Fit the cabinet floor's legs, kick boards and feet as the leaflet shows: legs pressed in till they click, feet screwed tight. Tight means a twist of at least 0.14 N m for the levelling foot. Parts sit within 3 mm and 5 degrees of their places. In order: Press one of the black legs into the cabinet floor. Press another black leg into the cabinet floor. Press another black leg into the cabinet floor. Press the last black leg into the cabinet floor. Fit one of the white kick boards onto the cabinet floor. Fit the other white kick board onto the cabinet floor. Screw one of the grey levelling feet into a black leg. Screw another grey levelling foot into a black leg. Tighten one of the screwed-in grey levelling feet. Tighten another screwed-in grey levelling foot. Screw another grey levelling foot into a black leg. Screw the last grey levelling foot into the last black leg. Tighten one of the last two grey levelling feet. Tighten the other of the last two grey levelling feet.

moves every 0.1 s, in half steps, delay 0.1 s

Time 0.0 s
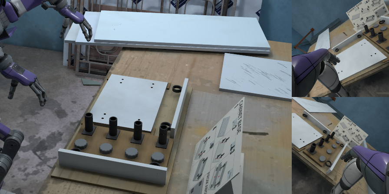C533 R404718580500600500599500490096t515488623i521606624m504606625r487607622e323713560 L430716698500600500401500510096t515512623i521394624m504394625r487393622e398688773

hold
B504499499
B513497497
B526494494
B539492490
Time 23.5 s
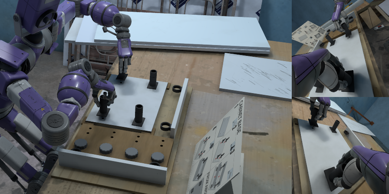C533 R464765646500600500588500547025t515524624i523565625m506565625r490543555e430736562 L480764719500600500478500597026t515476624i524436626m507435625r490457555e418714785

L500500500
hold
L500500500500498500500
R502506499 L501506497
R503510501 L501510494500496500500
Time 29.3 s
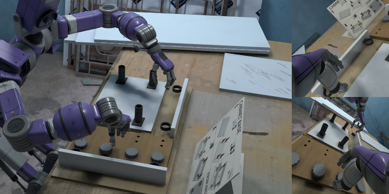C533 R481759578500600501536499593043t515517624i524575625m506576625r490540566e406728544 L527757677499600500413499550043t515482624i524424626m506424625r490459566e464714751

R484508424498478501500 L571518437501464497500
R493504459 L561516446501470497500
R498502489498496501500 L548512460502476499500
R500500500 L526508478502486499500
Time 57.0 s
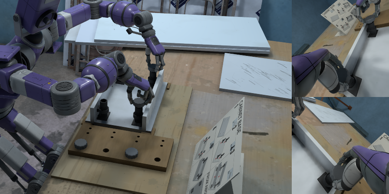C533 R501755638500600500599499511042t515517624i524574625m506574625r490543556e440708568 L516755711500600500434500575042t516483624i524426625m506426625r490457556e442712773

R515500505t500499500i500501500m500501500 L512498490500500500500t500501500i500499500r500501500
R525502520t500499500i500503500m500503500 L530500490t500501500i500498500m500498500
R532502532t501501500i500503500m500503500 L546502494t500499500i500497500m500497500
R538504530500500500500t502502500i500507500m500507500r500499502 L548502486t499498500i500493500m500493500r500500502e534492471
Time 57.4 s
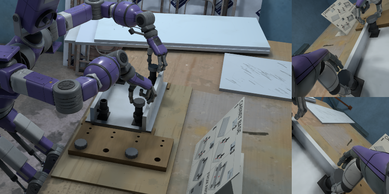C533 R504755641500600500599500511055t514506624i524576625m506576625r490543556e441709571 L520755710500600500434500575055t516495625i524424625m506425625r490458556e444712772

R544504517t500506500i500506500m500506500r500499505e521508532 L540502474t500493500m500493500r500501505
R544504495t498508500i500505500r500499505e512510518 L524502460t503490500r500502506e529496474
R538502478t495509500r500499505 L506500453t506489500r500502506
R527498461t492508500r500499505 L487498454t510489501r500501505
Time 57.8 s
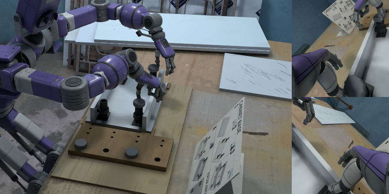C533 R513755644500600500599500511059t523508624i524582625m506582625r490542561e446710577 L528755706500600500434500576061t505494623i524418625m506418625r490460561e451712766

R507502452t489504500m501501500r500499504 L468500461t515493501r500500504
R487504454t487497500r500499503 L454502480t518501502
R469506463t488490500 L452504503t514509501
R459506484t493484500 L462506527t507513501
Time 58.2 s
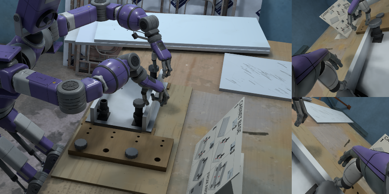C533 R514755635500600500600500510042t512526623i524583625m507583625r490540566e443710573 L522755699501600500435500576044t520477623i524418625m506417625r490460566e451711766

R456504505t499482500 L477506539t501514501
R463502524t504485500 L495504544t497513501
R473502536t509490501e508490512 L513502542t495510500
R491502541t510496501 L528502532t494506500
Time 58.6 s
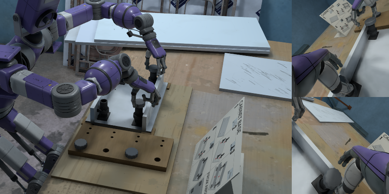C533 R506756636501600500599499511062t505505623i524583625m507583625r490540566e440711569 L518756706500600500434500575059t525492625i524418625m506417625r490460566e445712771

R510502541t510500501 L537502517t493501500
R528502532t508504501 L541502497t491497500
R540502517t505506501 L536502479t491492500
R541500497t502508501 L524502463t494489500
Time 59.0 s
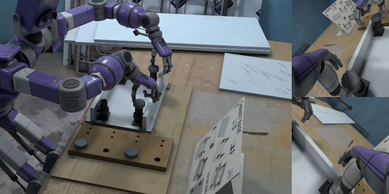C533 R508756644500600500599500511067t518501624i524583625m507583625r490540566e444710575 L525756709500600500434500575068t515500624i524418625m506417625r490460566e448712769

R536502479t499510501 L508502454t500488500e522492479
R524502463t494510500 L486500457t507488501
R510504453t492507500 L468500461t513489502
R487506454t490500500 L455502479t516497502
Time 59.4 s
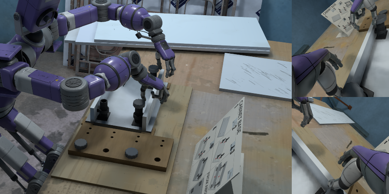C533 R515756641500600500599500510051t526517624i524583625m507583625r490540566e445710577 L527756702501600500435501576050t501482622i524418625m506417625r490460566e452711765

R468506461t487493500 L450504499t516507502
R455506482t488485500 L459506524t512513502
R453506504t493480501 L473506539t507517501
R461504525t500481500 L494506547t500518501
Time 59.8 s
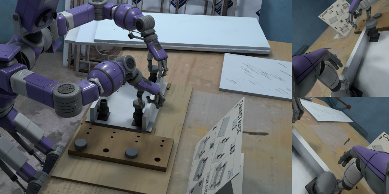C533 R509756633500600500599499510049t507519623i524583625m507583625r490540566e441711570 L518756701501600500434501576046t525479624i524418625m506417625r490460566e448711768

R475502538t506487500e509494511 L512506545t496514500
R494502542t509494501e518494524 L528504532t492509500e505498497
R509502540t510501501e523494535 L537502517
R525498531t509505501 L540498496t492499500
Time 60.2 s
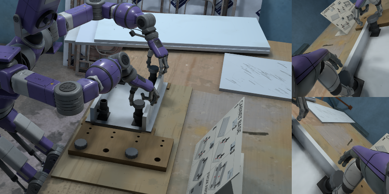C533 R505757641500600500599500511069t510499623i524583625m507583625r490540566e442711571 L521757709500600500434500575066t522498624i524418625m506417625r490460566e445712771

R536502519t506509501 L536504479t492494500
R542502499t502510500 L524502463t494491500
R539502479t499511500 L508502454t500489500
R525502462t495510500 L487502454t506489501
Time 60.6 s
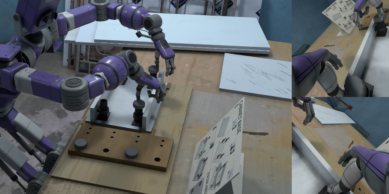C533 R513757644500600500599500511063t524505624i524583625m507583625r490540566e446710577 L528757706500600500434500575065t505498623i524418625m506417625r490460566e451711766

R509502451t492506500 L468502459t513490502
R489504450t490500501 L453502476t517495502
R468504461t487493501 L447504499t517505502
R453504478t490487501 L451506524t512512501
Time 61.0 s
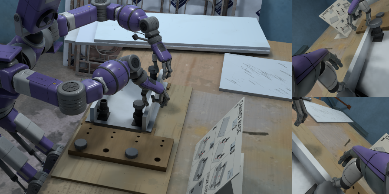C533 R513757634501600501600499510042t515525623i524583625m507583625r490540566e442711571 L521756698501600500435501576042t516475623i524418625m506417625r490460566e450711767

R446506497t494482501e479496471 L462508544t507516501
R445504521t500482500 L483506559t501517501
R452500536t504488500 L500502559t497511500
R471500526t505496500 L503500538t494502500
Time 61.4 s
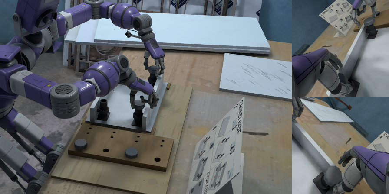C533 R503757636501600500599499511061t509507624i524583625m507583625r490540566e439711567 L516757708501600500434501575059t523491624i524418625m506417625r490460566e444712772

Rt505504500 Lt493497500
R498502501t503506500 L500500500
hold
Rt501503500
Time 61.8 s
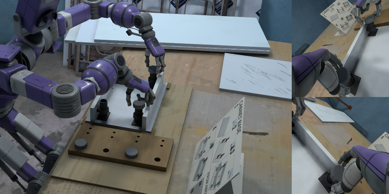C533 R501757638500600500599500511058t514509624i524583625m507583625r490540566e440711568 L516757711500600500434501575058t516490624i524418625m506417625r490460566e442712774

hold
Rt501506500i500495500m500495500 L502500499t499495500i500505500m500505500
R502500496 L505500497
R501500494500502500500t500505500i500495500 L505500497500502500500t500495500i500505500m500505500
R501500497t500500501i500495500m500495500 Lt500496500i500505500m500505500
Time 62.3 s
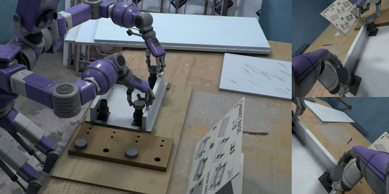C533 R501757637500600500599500510049t516514624i524578625m507578625r490540566e440711568 L517757711500600500435500576048t515486624i524422625m506422625r490460566e442712773

R500500500500502500500t499499500i500495500m500495500 L500500500500502500500t500496500i500505500m500505500
R500500500500502500500i500495500m500495500 Lt500501500i500505500m500505500
R500500500500502500500i500495500m500495500 L500502500500502500500i499500500m500505500
Rt500504500i499499500m500499500 Lt500495499i499502499m500502499
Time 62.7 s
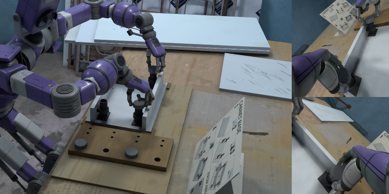C533 R501757637500600500600500509045t515513624i524574625m507574625r490540566e440711568 L517757711500600500435501576045t515486624i524426626m506426626r490460566e443712773

R500500500500514500500t501511499i499496499m499497499r500500498 L498500501500514500500t501487498i499505499m500503498r500499498
R499500498500536500500t501517498i499493499m499494498r500500497 L498500501501536502500t501481497i500508499m500506498r500500497
R499500498500552500500t502517497i499491498m499492497e523488535 L499500498501554502500i500509499m500508498r500500497
R499500498498558501500t503518497i499490498m500490497r500500497 L501500497500562500500t499483497i499511498m500509498r500500497
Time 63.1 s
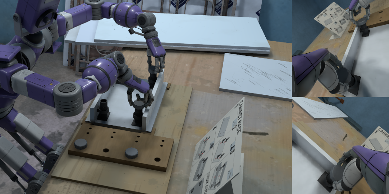C533 R501757637500600501600500492042t513516624i524573625m506574625r490540564e441711570 L517757711500600500450500587042t517483624i524425625m506426625r490460564e444713772

R499500498498562501500m500489497r500500497 L499500498500564500500t498483497r500500497
R499500498500564500500t506517497 L499500498500564500500t496483497i499510498e537500464
R499498498500548500500r500500497 L499500498500550500500t495483497r500499497
R497500499498522501500 L499500498500524500500
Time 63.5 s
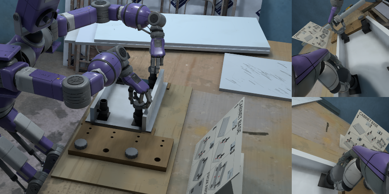C533 R501757637500600501586500449041t510517624i526572625m507574625r490540561e447709580 L517757711500600499494501600041t521483624i523426625m506428625r490460560e451714766

Rt510517498r500501497 Lt490483497r500499497
R498498501500502500500i497490498 L500500500502502499500
Lt489483497i500508499r500499498
Rt509517498i497489498r500501499 Lt488482496
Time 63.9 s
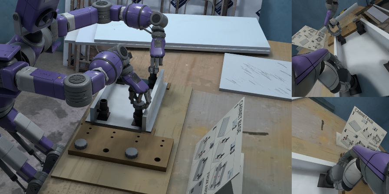C533 R501757637500600500583500445040t511517624i525573625m507572625r490541557e448709582 L517757710500600500499500600041t521483624i523427625m506428625r490458557e453713764

R501500502500496500500t505509499i499494499m500495499 L502500499500498500500t494491498i500504499m500503499
R501500502500488500500t500500499i501500500m500499500r500500501 L502500499500490500500t501500500i499500500m500501500r500501501
R501500502500482500500t500499500i501501500m500501500r500499501 L502500499500484500500t500501500i500499500m500499500
R499500503500480500500t500499500i500502500m500502500 L501500502500480500500t500501500i500498500m500498500
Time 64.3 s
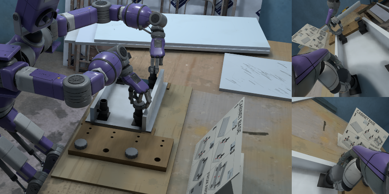C533 R501757637500600500587500451043t512515624i525574625m507573625r490541558e447709580 L517757710500600500492500600044t521485624i523426625m505427625r490458557e452713765

R499484498500480500500t499499500i500502500m500503500 L498486497500484500500t500501500i500497500m500497500
R499458487500482500500t500498500i500502500m500503500 L490458485t500502500i500497500m500497500
R497452469502480499500t501493500i500509500m500509500r500499503 L477452460t498507500i500491500m500490500r500501503
R495470451500472500500t502489500i499512500m500513500r500499505 L458470432t496510500i500488500m500487500r500501506
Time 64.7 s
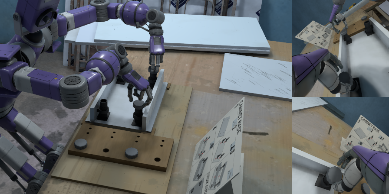C533 R501752635500600500593500463048t512514624i525577626m507577625r490541558e445708577 L516752708500600500484500599049t521487624i523423625m505424625r490459557e451712766

R494490442500466500500t503492500m500510500r500499506e452498433 L446490413t496507500e500490500
R495500441500464500500t502496500i499505500r500500505e447502432 L445500407t496503500m501495500r500500505e506490494
R494504442501464502500 L446504409r500500503e513494487
R494506442501462502500t501500500 L443506408e519496481
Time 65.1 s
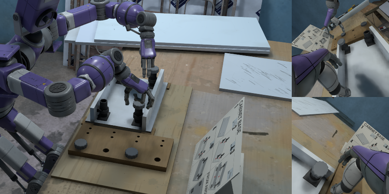C533 R500750623500600500599500488068t514505624i524588626m507588625r490540565e436707564 L504750689500600500485500599068t516495625i523412625m506412625r490460564e451710765

R493510445500464500500r500500501 L445506412r500500501e521494477
R494516447500464500500 L447506411
R494520447500464500500 L445506407
R494524447500464500500 L443508408
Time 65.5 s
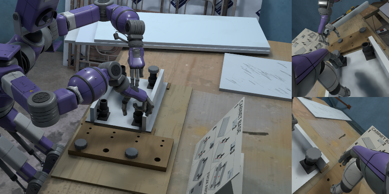C533 R498752611500600500599500516068t515505624i524588626m507588625r490540566e424710553 L492751669500600501485499599068t515495625i523412625m506412625r490460566e457709760

R495526448502464499500 L445506412e533488452
R495530448500462500500 L444506410e536484441
R495530448500462500500 L446504409499502498500e536486431
R496530450500464500500 L446506409e535488425
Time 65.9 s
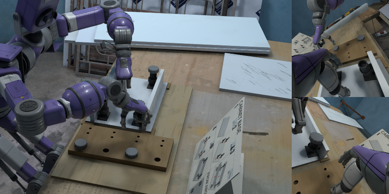C533 R497759598500600500589500546068t515505624i524588626m507588625r490540566e414715546 L479752647500600501485500599068t515495625i523412625m506412625r490460566e467706744

R493530449500464500500 L446506409e532490417
R493530449500462500500 L443508408e529492412
R496528450500464500500 L444514410e523496411
R495530451498464501500 L447522411e518500403
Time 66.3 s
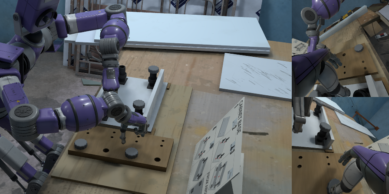C533 R496765589500600500575500566068t515505624i524588626m507588625r490540566e411717544 L468754629500600500486500599068t515495625i523412625m506412625r490460566e472704730

R496520464500474500500 L449528414e512506404
R497510485500488500500 L447536415498502501500e506518403
L448538417e500522405
L448538417e494524406
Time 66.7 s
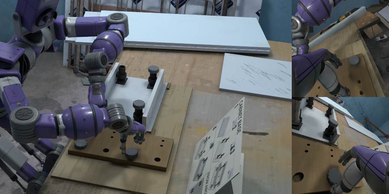C533 R495768583500600500565500576068t515505624i524588626m507588625r490540566e411720545 L455762608500600500486500599068t515495625i523412625m506412625r490460566e475706703

L454534422e487522411
L463528436
L476520459
L489508483
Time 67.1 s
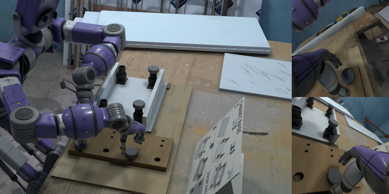C533 R495768583500600500565500576068t515505624i524588626m507588625r490540566e411720545 L447768594500600500486500599068t515495625i523412625m506412625r490460566e472710689

L498502497
hold
hold
R502516499t500507501i499496500m500495500 L501516502t500496500i500505500m500505500
R502530499 L501530502
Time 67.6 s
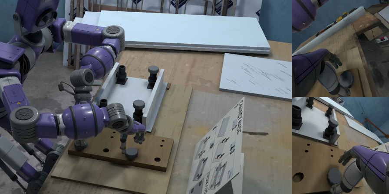C533 R495768583500600500565500576068t515505624i524588626m507588625r490540566e411720545 L446768593500600500486500599068t515495625i523412625m506412625r490460566e472712687

R503536501t500506500i500496500m500495500 L503534501t500496500i500505500m500505500
R500532500t500503500i500496500m500495500 L502532499t500496500i500505500m500505500
R500518500t500503500i500496500m500495500 L500518500t500496500i500505500m500505500
R499506498t500503500i500495500m500495500 L498506501t500496500i500505500m500505500
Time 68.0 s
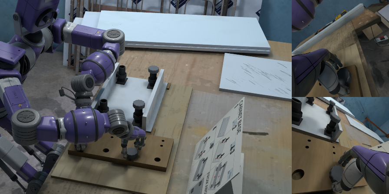C533 R496775583500600500565500576056t515512625i524584626m507582626r490540566e411723545 L447775593500600500486500599058t515491625i523418625m506418625r490460566e472715687

R500500500t500503500i500495500m500495500 Lt500496500i500505500m500505500
Rt500504500i500495500m500495500 Lt500496500i500505500m500505500
Rt500504500i500495500m500495500 Lt500496500i500505500m500505500
Rt500504500i500494500m500498500 Lt500496500i500501500m500502500
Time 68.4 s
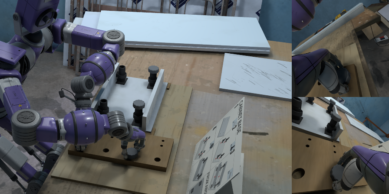C533 R496776583500600500565500576046t515515625i524577626m507576626r490540566e411723545 L447776593500600500486500599047t515486625i523424625m506424625r490460566e472716687

Rt500499500i500494500m500500499 L500500500t499500500
Rt500504499i500498499m500497499 Lt500494499i500503499m500504499
Rt500512498i499496499m500494498r500501498 Lt501487498i500507499m500507498r500500497
Rt501519496i499494498m499491498r500500497 Lt501482497i499509499m500509498
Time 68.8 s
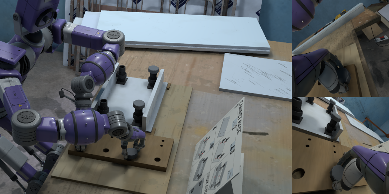C533 R496776583500600500565500576044t515514625i524574626m507575625r490540566e411723545 L447776593500600500486500599044t515484625i523425625m506425626r490460566e472716687

R500494500t501519497i499492499 L500494500500498500500m500508498r500500497
R498468501500498500500i499491499m500490498r500500497 L501466502500492500500t501482497i499510499m499510498r500500497e500474500
R498444504r500500497 L508436509500484500500i499510498m499510497e502458506
R498458504 L531434537500478500500r500500497e510456541
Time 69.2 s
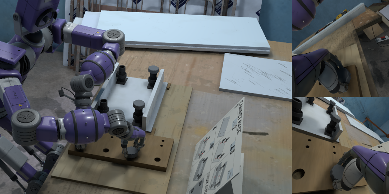C533 R495773583500600500564500577041t515517624i524574626m506574625r490540563e411722545 L447773593500600500484500599042t515483624i524426626m506426626r490460562e472714687

R501484502i499491498r500500497 L553450563500476500500r500499497
L552468562500480500500
L541480549502486499500
Rr500501498 L534484542502488499500r500499498
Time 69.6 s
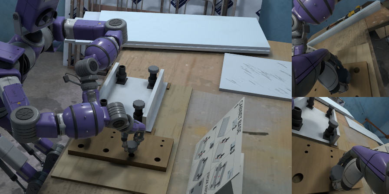C533 R495767583500600500564500577041t515517624i523573625m507573625r490540559e411720545 L457761605500600499467501594041t515483625i523426625m506427625r490459558e474706701

L537484545501488502500
L547480562501484502500e500484567
R497496507r500501499 L557472580500478500500e495474584
R482480535 L557470587500476500500
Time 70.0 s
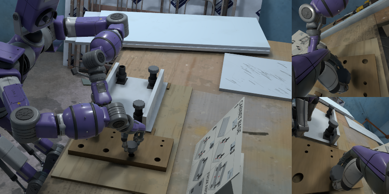C533 R495767583500600500564500577041t515517624i523573625m507573625r490541557e411720545 L464757615500600500458500591041t515483625i523426625m506427625r490458556e475704711

R468464564500498500500 L554470591502476499500
R459462584r499501499 L551472593502476499500
R456470590500498500500e499484498 L545478595501476502500
R454474591500498500500e506482501 L540486598501476502500
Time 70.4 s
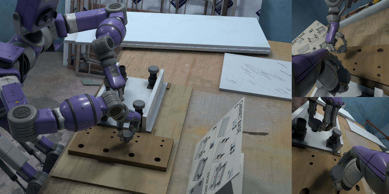C533 R488761598500600500563500577041t515517624i523573625m507573625r490543556e410717544 L477750637500600499440501580041t515483625i523426625m506427625r490458556e470701736

R456474590e512484504 L534490600502476499500e462494589
R456474590501498502500e521486510 L525494601502476499500
R456474590e529484515 L520496604501474502500
R456474590500498500500 L514498606501476502500
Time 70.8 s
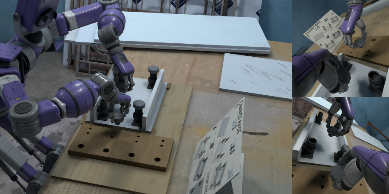C533 R480756615500600500562500578041t515517624i523573625m507573625r489543556e412714545 L483749657500600500428501570041t515483625i523426625m506427625r490458556e463701750

R457474588500496500500 L509496606502476499500
R456474590 L501496609502476499500
R457478585 L497496606501476502500
R471490559 L495498584501482502500
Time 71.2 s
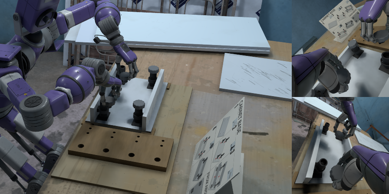C533 R470750635500600499561500579041t515517624i523573625m507573625r489543556e421710550 L485748681501600500416501555041t515483625i523426625m506427625r490458556e448705768

R485502531503498501500 L494498564502486499500
R490510518e509498506 L493498555502488499500
R492510517 L493498559501488502500e446510530
R494504513 L488498581501484502500
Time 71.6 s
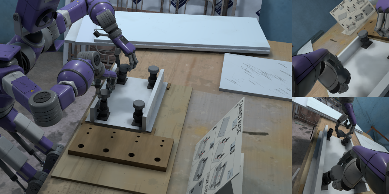C533 R465750644500600500560500580041t515517624i523573625m507573625r489543556e426709554 L484747697501600500410501545041t515483625i523426625m506427625r490458556e434708778

L485500598500480500500
L486512585500482500500
L489522560500486500500
L496518531
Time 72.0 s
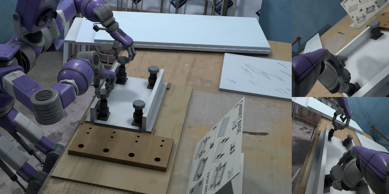C533 R464750646500600501560500580041t515517624i523573625m507573625r489543556e427709555 L481748715500600499405501533041t515483625i523426625m506427625r490458556e416712785

L499506510
L500500500
hold
hold
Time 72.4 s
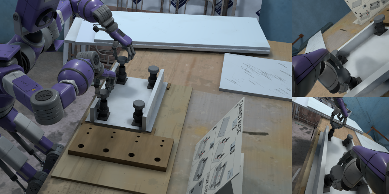C533 R464750646500600501560500580041t515517624i523573625m507573625r489543556e427709555 L480751719500600500405500530041t515483625i523426625m506427625r490458556e412714786

R502504499 L501504497
R502510499 L501510497
R500514500 L501514497
R500514500 L500514500
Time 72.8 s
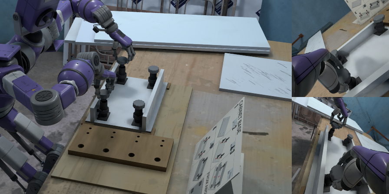C533 R465751645500600501560500580041t515517624i523573625m507573625r489543556e427709555 L480752719500600500405500530041t515483625i523426625m506427625r490458556e412714786

R499516498 L500516500
R499518498500506500500 L500516500500506500500
R500512500498540501500e512514507 L500512500501538502500
R498506501498576501500 L500504500500574500500m501508498r500499499
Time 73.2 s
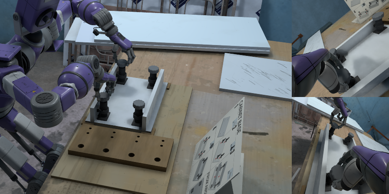C533 R465755645500600501562500579041t515517624i524574625m507573625r489543556e426711554 L480755719500600500405500531041t515483625i523427625m506427625r490458556e411714786

R500504500500592500500 L500504500500592500500
R500504500500600500500t503518497m499491497 L501504502500600500500
R500504500499578498500 L501504502499578498500
R501502502499540498500 L501504502497540499500
